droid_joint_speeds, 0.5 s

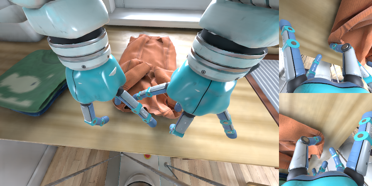R joints 65 32 -85 129 67 -83 -46, 225 -79 35, -12 5 -99, -91 40 13, 34, tips 0 -23 123, 96 0 109, 0 24 123, -96 0 108. L joints 77 29 -94 123 -106 72 87, 244 64 32, -12 -2 -99, 91 -40 -10, 34, tips 0 24 123, 94 0 110, 0 -24 123, -96 0 108. Torso joints 401. Base. Head 0 56. Camera 148 0 240, 56 0 -83, 0 -100 0

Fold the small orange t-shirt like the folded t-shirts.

[0.14, 0.19, 0.25, 0.22, 0.20, -0.12, 0.31, 0.79, 0.000, 0.008, -0.002, 0.000, 0.000, 0.000, 0.000, -0.013, -0.004, 0.002, 0.000, 0.002, 0.21, 0.21, 0.16, 0.20, 0.18, 0.07, -0.30, 0.76, 0.000, -0.003, 0.000, 0.000, 0.000, 0.000, 0.000, 0.002, 0.000, 0.000, 0.000, 0.000, 0.000, 0.000, 0.000, 0.000, 0.00, 0.00]
